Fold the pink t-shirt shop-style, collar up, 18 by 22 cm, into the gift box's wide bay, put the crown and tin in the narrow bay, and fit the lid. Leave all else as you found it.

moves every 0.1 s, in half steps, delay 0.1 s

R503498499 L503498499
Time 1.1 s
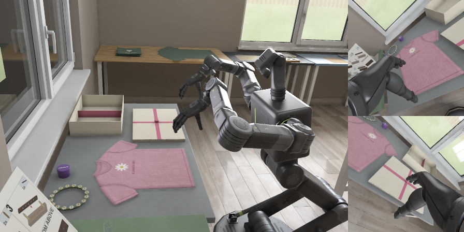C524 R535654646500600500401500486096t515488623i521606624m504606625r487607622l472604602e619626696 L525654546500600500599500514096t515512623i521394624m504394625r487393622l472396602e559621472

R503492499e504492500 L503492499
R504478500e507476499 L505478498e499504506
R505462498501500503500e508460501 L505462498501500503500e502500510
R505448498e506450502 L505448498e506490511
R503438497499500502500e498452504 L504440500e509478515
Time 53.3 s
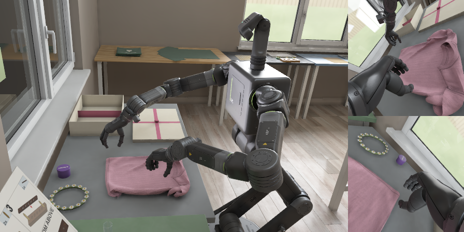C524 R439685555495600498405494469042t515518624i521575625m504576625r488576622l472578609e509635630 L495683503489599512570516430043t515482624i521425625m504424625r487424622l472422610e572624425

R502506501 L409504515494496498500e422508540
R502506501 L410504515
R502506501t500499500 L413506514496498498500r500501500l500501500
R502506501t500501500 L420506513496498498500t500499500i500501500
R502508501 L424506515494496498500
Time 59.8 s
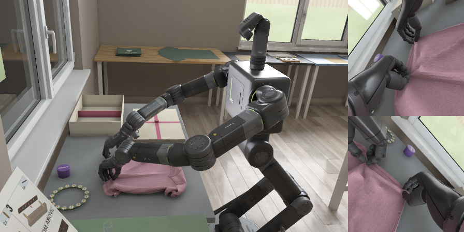C524 R439705554496600498405496469000t517546620i521560624m505560624r488557622l472559609e512644625 L446705516498600502574503433000t516454621i521440625m504440624r487443622l472441610e531637466

Ri499486495m500493498r500499500 Lt502483492i500514496r500501500l500502500
Li499514495m500508497r500502500
Rr500499500
Rt502516492i499485495m500493497 Lt502482491i499515494
Rr500499500l501499500 Ll500501500
Rt502517492
Ri500485494m500492497r500499500
hold
Ri500484494l500499500
R503502503t502518491m501492497r500499500 L501500498
R503498503 L503494499
R504494502501498498500 L503486499r500501500
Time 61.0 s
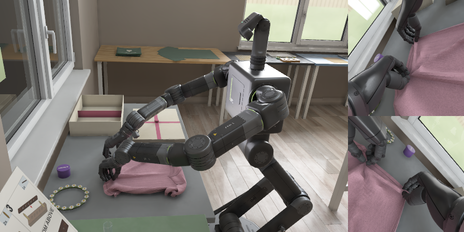C524 R439704554496600498405495469000t517547621i521560625m504559625r488554622l473556609e512644625 L446704516498600502574503433000t516454621i520440625m504441625r487445622l472443610e531637466

R504488502501496498500e494488504 L503478497
R504482500500496500500e493486506 L503470499
R504476500500496500500 L504468500
R505476498i499483494 L506466501502500501500
R503474497500496500500 L507464499
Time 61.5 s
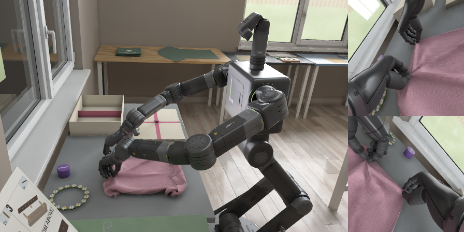C524 R439701554497600499406496466000t517547621i521560625m504558625r488554622l473556609e511642626 L446699516498600502574503433000t516454621i520440625m504441625r488446622l472443610e531635463

R506474496500496500500r500499500l500499500 L505460498
R507468494500496500500t501518491m500494498 L506456496
R510466491500496500500 L509456493e502474481
R511462490500496500500 L512452492
R513462490500494500500t501519491r499499500l500499500 L512448492
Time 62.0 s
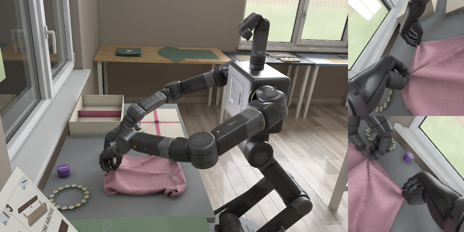C524 R441695552497600499407496463000t517547621i522559626m504555624r488553622l473555609e510639627 L447690514497600503574504433000t516454621i520440625m504441625r488446622l472443610e532630459

R514460489i498483493 L513448490
R514460489500496500500r500499500 L513448490
R513460486500496500500t501519490i498482493m501494497 L513448490
R512462488500494500500 L513448490
R512466488 L512454492
